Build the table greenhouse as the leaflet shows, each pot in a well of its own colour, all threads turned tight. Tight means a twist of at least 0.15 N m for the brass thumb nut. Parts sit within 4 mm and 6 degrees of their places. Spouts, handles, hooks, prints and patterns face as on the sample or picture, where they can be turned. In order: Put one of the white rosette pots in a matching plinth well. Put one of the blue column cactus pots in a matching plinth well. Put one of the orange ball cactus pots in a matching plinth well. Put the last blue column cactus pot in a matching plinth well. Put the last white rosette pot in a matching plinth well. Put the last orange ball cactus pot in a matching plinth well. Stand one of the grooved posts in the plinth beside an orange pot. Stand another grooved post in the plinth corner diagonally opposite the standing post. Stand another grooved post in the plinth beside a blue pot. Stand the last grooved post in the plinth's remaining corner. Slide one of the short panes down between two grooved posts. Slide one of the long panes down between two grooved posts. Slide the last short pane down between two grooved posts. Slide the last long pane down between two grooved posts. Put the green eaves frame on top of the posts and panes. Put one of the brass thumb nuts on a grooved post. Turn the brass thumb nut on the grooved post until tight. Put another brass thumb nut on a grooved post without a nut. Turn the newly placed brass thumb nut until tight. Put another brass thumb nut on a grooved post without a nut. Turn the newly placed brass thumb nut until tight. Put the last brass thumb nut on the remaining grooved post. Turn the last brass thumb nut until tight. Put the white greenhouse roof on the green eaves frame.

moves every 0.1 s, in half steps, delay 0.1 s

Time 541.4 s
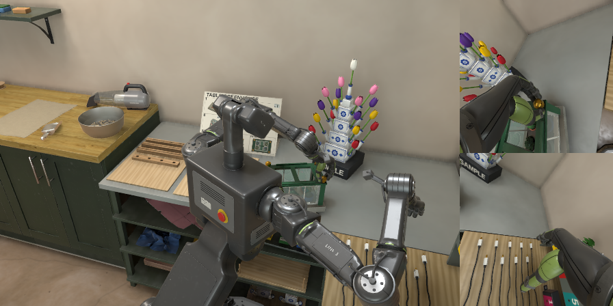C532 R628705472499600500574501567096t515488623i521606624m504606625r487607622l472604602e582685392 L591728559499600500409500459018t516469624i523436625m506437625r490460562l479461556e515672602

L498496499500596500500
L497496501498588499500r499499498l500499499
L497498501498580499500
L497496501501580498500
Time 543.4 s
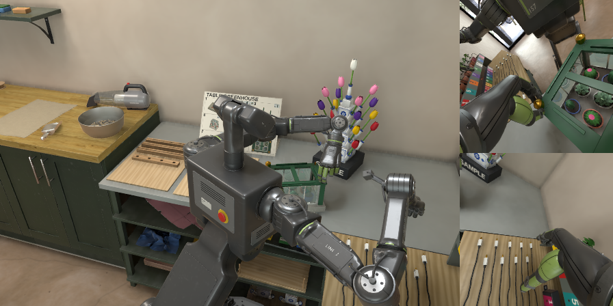C532 R629705472499600500574501567096t515488623i521606624m504606625r487607622l472604602e582685392 L591728560500600500539500592018t515470624i524437625m506437625r490459559l478460554e532685587

L495498502500410500500t500503500i500497500m500497500l500500501
L495496502500394500500t500504500i500496500m500496500
L496496500500392500500e418486570
L496498498499398497500i500498500m500498500r500500502l501500502e427468554
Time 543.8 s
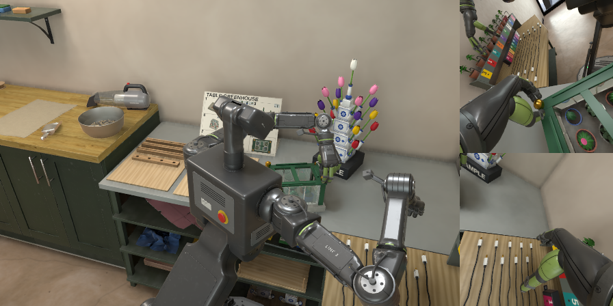C532 R628705472499600500574501567096t515488623i521606624m504606625r487607622l472604602e582685392 L591728560499600501466499594026t515474624i524433626m506433625r490459559l478460554e515684604

L497498497499404497500m500499500r500500503e439442535
L497500497498414499500i500499500m500499500r500500504
L497496497498422499500l500500502
L496496498499428497500r500500502e485428489
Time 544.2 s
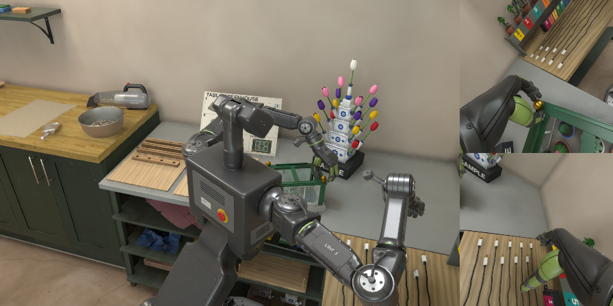C532 R629705471499600500574501567096t515488623i521606624m504606625r487607622l472604602e581684392 L591728559499600500420499560028t515474624i524432626m506432625r490459563l478460556e506674608

L497498501499430497500r500500502l500500502
L496498498498430499500e508450477
L496498498499428502500r500500502e519490486
L498498499500420500500r500501501l501501501e531518487
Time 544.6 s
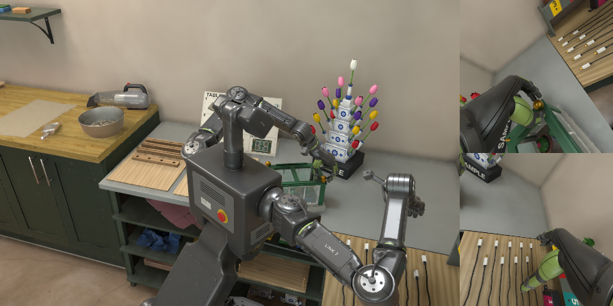C532 R628705471499600500574501567096t515488623i521606624m504606625r487607622l472604602e581685392 L590728559499600500400499505028t515474624i524432626m506432625r490459565l478460559e506661605

L499498502498406499500
L499498502498396499500
L500496500500390500500
L499498497500390500500
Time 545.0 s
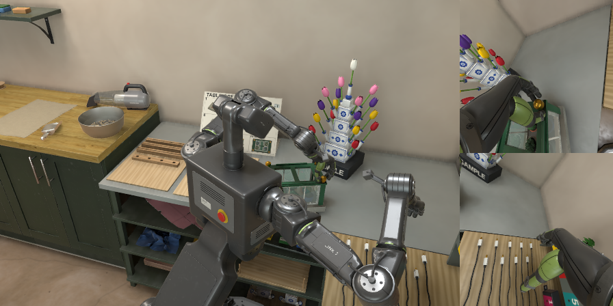C532 R628705472499600500574501567096t515488623i521606624m504606625r487607622l472604602e581685392 L591728560500600500417500444028t515474624i524432626m506432625r490460566l479461559e513662600

L498498499500390500500
L497498501500388500500e570544437
L497500501499390502500e564560440
L496502500498410504500
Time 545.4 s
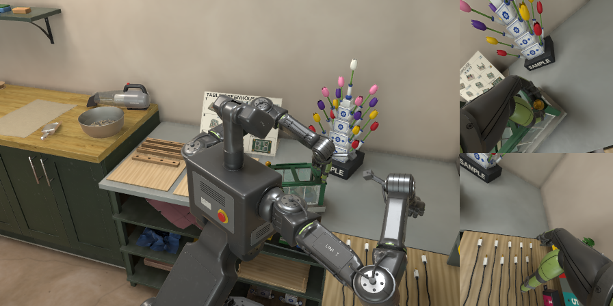C532 R629705471499600500574501567096t515488623i521606624m504606625r487607622l472604602e581685392 L591728560501600500494500400028t515474624i524432626m506432625r490460566l479461559e531668583

L496500498499454502500
hold
hold
L494500499500506500500t500496500i500505500m500505500
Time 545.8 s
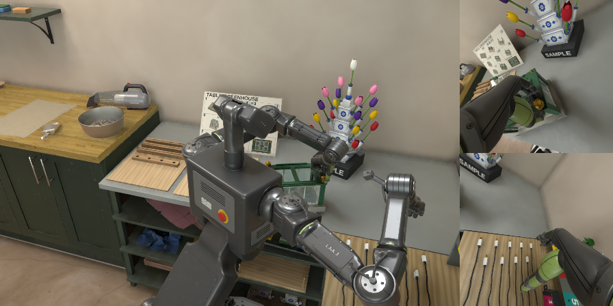C532 R628705472499600500574501567096t515488623i521606624m504606625r487607622l472604602e581685392 L591728559500600500515500401028t515474624i524432626m506432625r490460566l479461559e534670579

L496500500500518500500t500495500i500506500
L497498501500554500500m500505500
L497498501500588500500m500501500
L496498500500606500500t500495499i499503499m500502499r500499498l500500498
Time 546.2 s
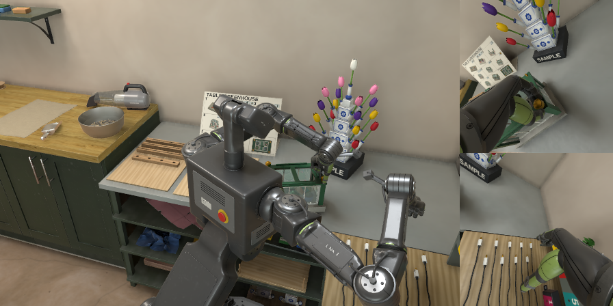C532 R629705471499600500574501567096t515488623i521606624m504606625r487607622l472604602e581685392 L591728559499600500477500403020t515471624i524436626m506437625r490460566l479461559e529669586

L496498500501610498500r500500497e438490569
L496498500501610498500t500494499i499504499m500503499l501500497
L496496498500608500500r500500497
L498496499500610500500r500500497l501499498e432516558
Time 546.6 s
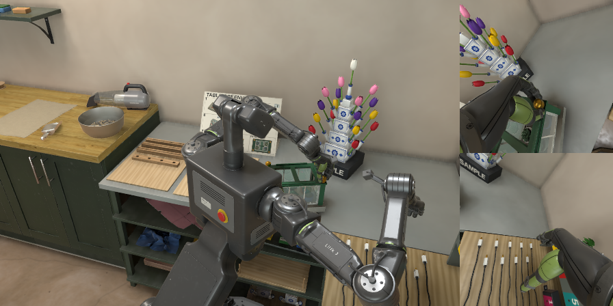C532 R628705472499600500574501567096t515488623i521606624m504606625r487607622l472604602e581685392 L590728559499600500413500450018t515469624i524436626m506437625r490460563l479461556e515669601

L498498499500606500500t500496499i500505499l500499498e440506544
L496498498500596500500r500499498e455484524
L498496499498582499500e473486512
L498496499498576499500
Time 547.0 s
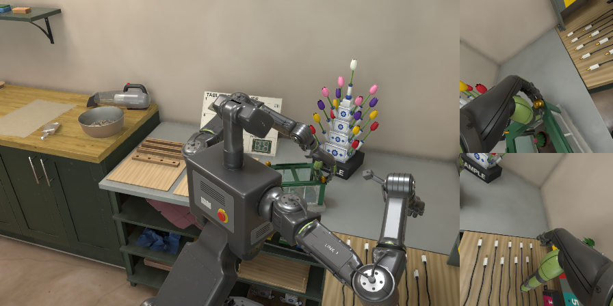C532 R629705472499600500574501567096t515488623i521606624m504606625r487607622l472604602e581685392 L590728559500600501402499519017t515469624i524437626m506437625r490459560l479460554e505668608

L497496501498574499500
L497498501500576500500
L497498501500578500500
L497498501500586500500
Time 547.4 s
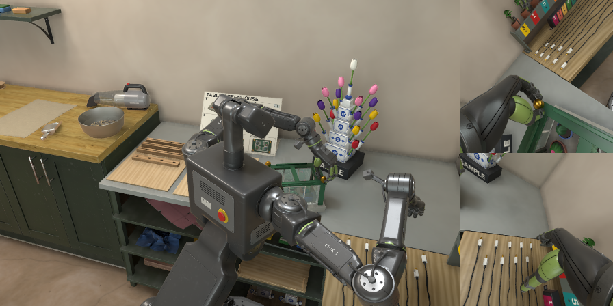C532 R629705472499600500574501567096t515488623i521606624m504606625r487607622l472604602e581685392 L590728559500600500427500568017t515470624i524438626m506437625r490459560l479460554e506679609

L497498501500594500500e555542469
Re502504501 L497498501500602500500
L499498502501606498500
L497498501501610498500e590498417
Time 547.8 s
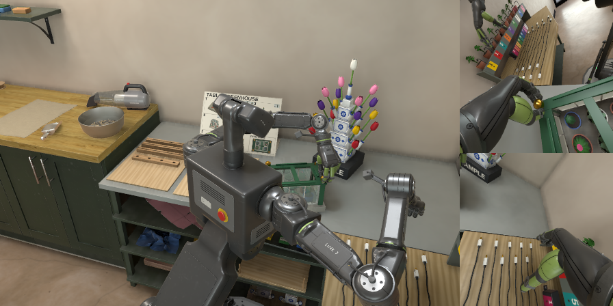C532 R629705472499600500574501567096t515488623i521606624m504606625r487607622l472604602e581684392 L591728560500600500482500598017t515470624i524438626m506437625r490459560l479460554e516685603

L496496498500604500500i499503499e581476406
L496496498502570501500
L496496500503528499500
Lt500494498
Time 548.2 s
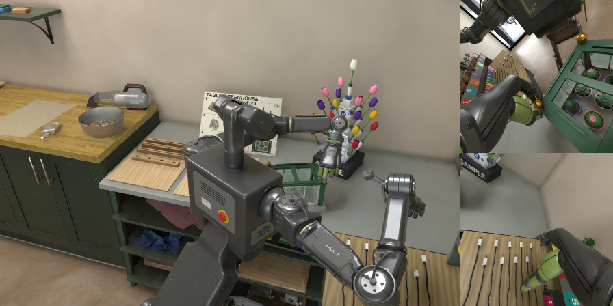C532 R629705471499600500574501567096t515488623i521606624m504606625r487607622l472604602e582685392 L591728559500600499542501591018t516470625i524438626m506438625r490459560l479460554e531683586

Lr500499499l500500499
hold
Lt500496499i500502499m500501500
L497496501500496500500t500498500i500501500
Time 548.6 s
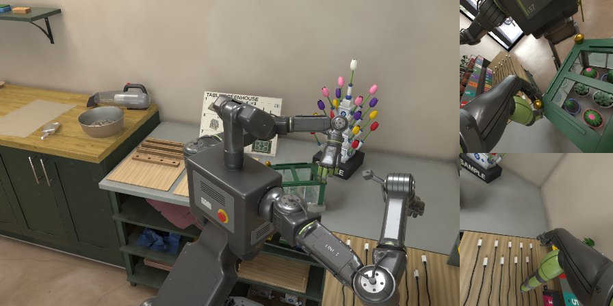C532 R629705472499600500574501567096t515488623i521606624m504606625r487607622l472604602e582685392 L591728560500600500542500591018t515470624i524438626m506438625r490458559l478460554e531683586

L497496501500492500500t500499500i500501500m500501500r500501500l500500501
L497498501500470500500t500502500i500498500m500498500
L497498501500430500500t500504500i500496500m500496500e449498563
L497498503500402500500t500504500i500496500m500495500
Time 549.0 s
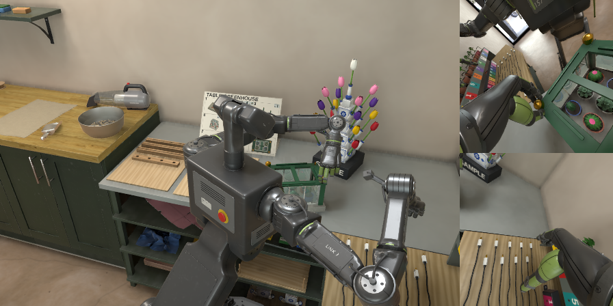C532 R629705471499600500574501567096t515488623i521606624m504606625r487607622l472604602e582685392 L591728559500600500526500597021t515472624i524436626m506436625r490459559l478460554e530683589

L495496502501392498500t500502500i500496500r500500501e414482579
L494498498499392497500r500500502l500500502
L497496497498400499500e433448541
L497498497498408499500r500500502
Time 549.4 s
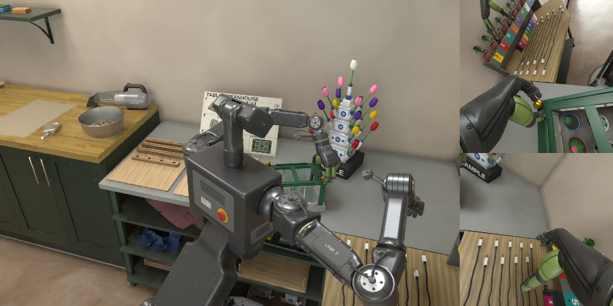C532 R628705472499600500574501567096t515488623i521606624m504606625r487607622l472604602e581685392 L590728560500600501450499587028t515474624i524432626m506432625r490459561l478460555e512680605

L498498499499418497500r500500502l500500502e464420502
L496498498499428497500r500500502
L496496498498434499500r500500502
L497496497498434499500r500500502l501500501
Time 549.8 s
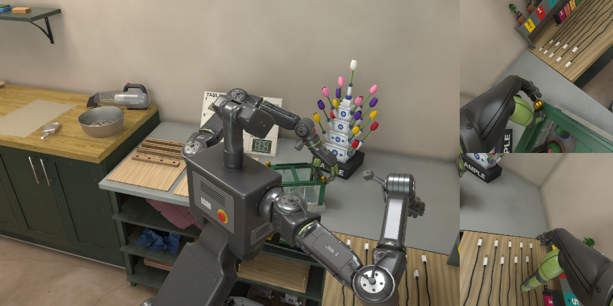C532 R629705472499600500574501567096t515488623i521606624m504606625r487607622l472604602e582685392 L590728559500600501408500540028t515474624i524431626m506432625r490459563l478460558e504660605

L499498497498432499500r500500502
L498498499500434500500e519460467
L498498499500424500500r500501501l500501501e526504485
L497498501498408499500
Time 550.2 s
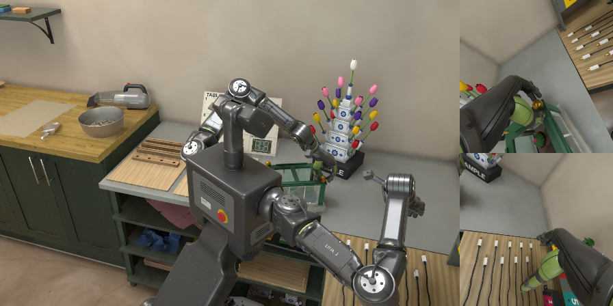C532 R629705471499600500574501567096t515488623i521606624m504606625r487607622l472604602e582685392 L590728559499600501401500490028t515474624i524431626m506432625r490459565l478460559e508651598

L499498502498394499500
L500496500498390499500
L499498497500390500500
L498498499500390500500l501500500e572542448
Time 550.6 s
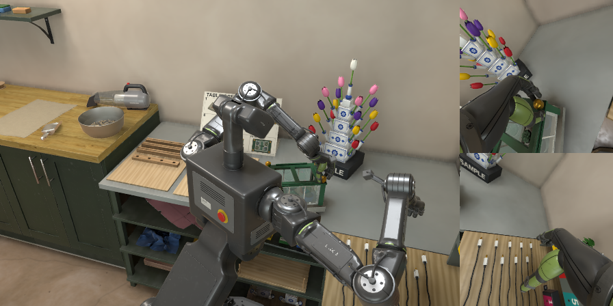C532 R629705471499600500574501567096t515488623i521606624m504606625r487607622l472604602e582685392 L591728559500600500438500422028t515474624i524431626m506432625r490460566l478461559e520650586

L498498499500390500500e572588470
L497500503497390501500e568610473
L495502502497410501500e549586471
L494502499499452502500
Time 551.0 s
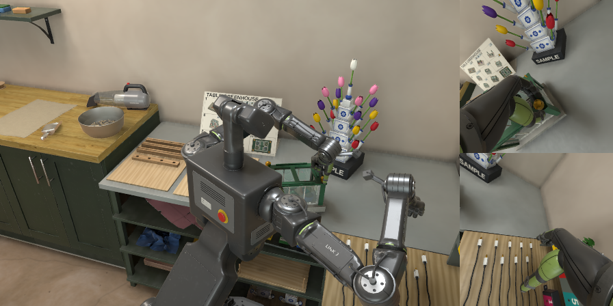C532 R629705472499600500574501567096t515488623i521606624m504606625r487607622l472604602e582685392 L591728560501600500509500400028t515474624i524431626m506432625r490460566l479461559e533668580

hold
hold
hold
L497500501499506502500t500495500i499506500m500505500
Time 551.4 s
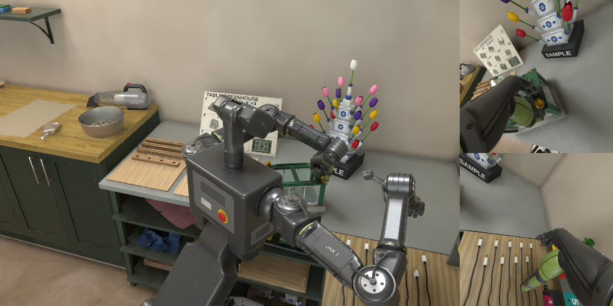C532 R628705472499600500574501567096t515488623i521606624m504606625r487607622l472604602e582685392 L591728559500600501514501401028t515474624i524431626m506432625r490460566l479461559e534669579

L499500502499518502500
L497500501500552500500t500495500m500505500
L497498501499588497500t500497499i500502499m500502499
L496498500500606500500t500495499i500503499m500502499r500500498l500500498
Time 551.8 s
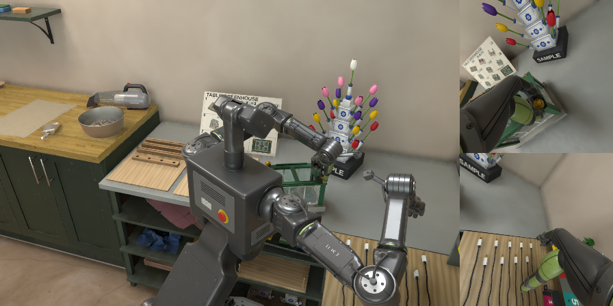C532 R629705471499600500574501567096t515488623i521606624m504606625r487607622l472604602e582685392 L591728559500600500487500401019t515471625i523436626m506437626r490460566l479461559e532668582

L496498500500610500500r500500497e440512574
L498496499500610500500t500494498i500504499m500502499r500500497l500500497
L498496499500608500500t500495499r500500497
L498496499500606500500r500500497l500500498
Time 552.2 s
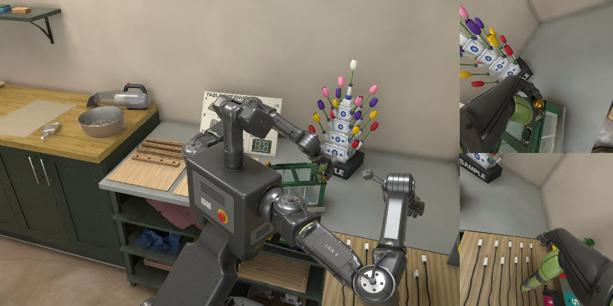C532 R628705472499600500574501567096t515488623i521606624m504606625r487607622l472604602e582685392 L591728559499600500413499450018t515470624i524436625m506437625r490460562l479461556e515671601

L498496499500604500500t500495499r500499498l500499498e440524548
L498496499499596497500i499504499r500499498
L498496499499586497500
L498496499501582498500
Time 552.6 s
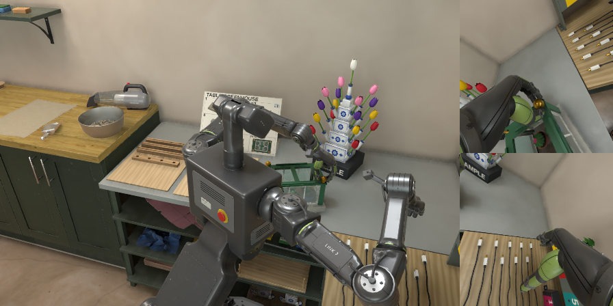C532 R629705472499600500574501567096t515488623i521606624m504606625r487607622l472604602e582685392 L591728559499600500401499511018t515470624i524437625m506437625r490459560l478460554e507675608

L498496499500582500500
L497498501500582500500e510528498
L497498501500586500500
L497496501501590498500
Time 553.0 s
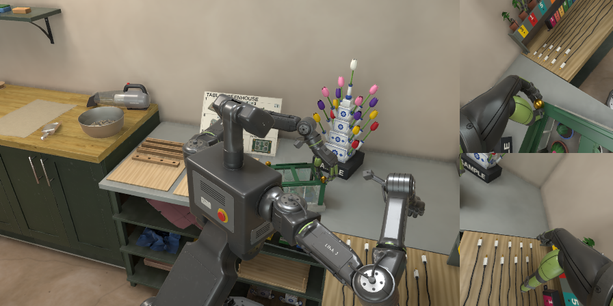C532 R629705472499600500574501567096t515488623i521606624m504606625r487607622l472604602e581684392 L591728559499600500430499571018t515470624i524437625m506438625r490459560l478460554e508683609

L497498501500598500500m500501500r499499499l500500499
Re499500502 L497498501500602500500e574514444
L498498499501608498500
L498498499501610498500e589484409
